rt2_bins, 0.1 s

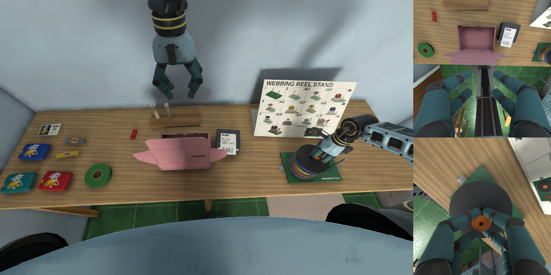R 365 -503 953, 1 -1 -100, 72 -70 2, 2, tips 20 -10 129, 19 8 131, -19 7 131, -19 -9 131. L 442 29 1296, -12 0 -99, -3 -100 0, 36, tips 18 26 131, 19 -26 131, -19 -26 131, -19 26 131. Base. Camera 121 -10 1603, 49 -4 -87, -9 -100 0

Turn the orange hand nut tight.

0 128 128 128 130 128 112 255 128 128 128 128 128 128 128 128 128 128 128 128 128 128 128 128 128 128 173 128 128 128 128 128 128 128 128 128 128 128 128 128 128 128
